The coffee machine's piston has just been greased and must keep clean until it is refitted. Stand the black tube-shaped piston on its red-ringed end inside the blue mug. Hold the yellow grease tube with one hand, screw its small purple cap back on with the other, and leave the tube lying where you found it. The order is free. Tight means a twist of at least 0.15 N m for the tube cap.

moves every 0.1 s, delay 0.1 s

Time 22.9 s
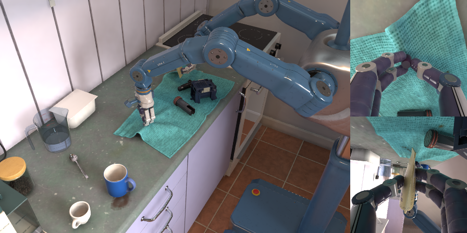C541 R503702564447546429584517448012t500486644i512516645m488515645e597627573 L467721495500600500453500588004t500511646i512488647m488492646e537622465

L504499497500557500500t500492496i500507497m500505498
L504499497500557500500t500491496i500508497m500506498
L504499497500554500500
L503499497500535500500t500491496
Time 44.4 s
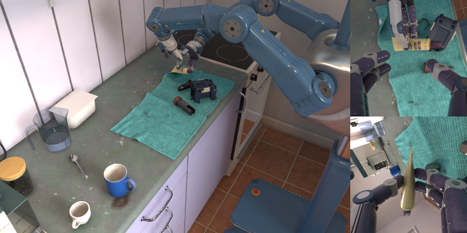C541 R503702564446546429540588527012t500486645i512515645m488515645e598627573 L495681552525589537580502440056t500537646i512464646m488464647e552611485

L507503496485450478500
L507503496485450477500
R503498498 L507504496485451478500
L507504495485450478500
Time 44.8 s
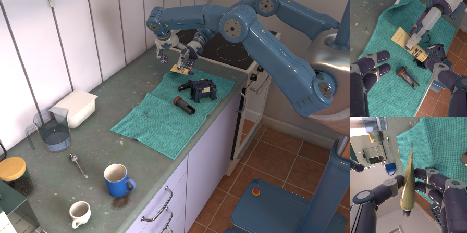C541 R503702564446546429534589531012t500486645i512515645m488515645e597627573 L495681552526589538596472500056t500537646i512464646m488464647e552611485

L508504496486453479500
L509506496490470485500
L511509497494488491500
L514514497494496492500
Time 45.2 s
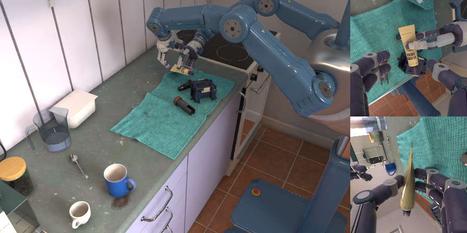C541 R503702564446546429534589531012t500486645i512515645m488515645e598627573 L496682552527589537572456553056t500537646i512464646m488464647e552612485

L518519497493496489500
L522524497492494487500
L525527496491494485500
L525526495491494485500
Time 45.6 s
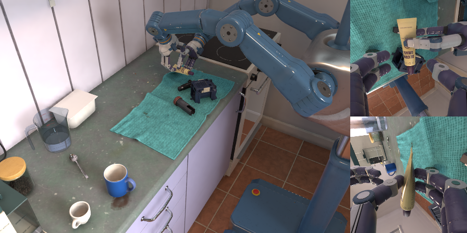C541 R503702564446546429535588531012t500486645i512515645m488515645e598627573 L500687554535588532563452561056t500537646i512464646m488464647e550617488

L524525494491495486500
L522521493493496489500
L520517492494498491500
hold
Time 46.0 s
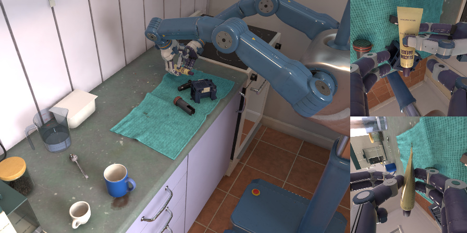C541 R503702564446546429535588531012t500486645i512515645m488515645e598627573 L504693555545585527552450569056t500537646i512464646m488464647e547625491

hold
hold
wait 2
L515511489498499496500
hold
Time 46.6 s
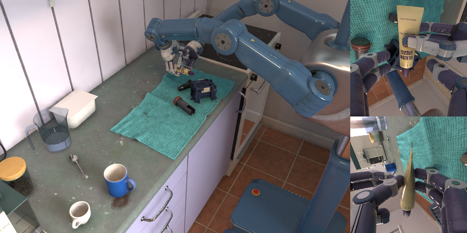C541 R503702564446546429535588531012t500486645i512515645m488515645e598627573 L504693555546585527552450570056t500537646i512464646m488464647e547626491

hold
Rt500521489i500485494
hold
L515510491t500495500i500505500m500505500
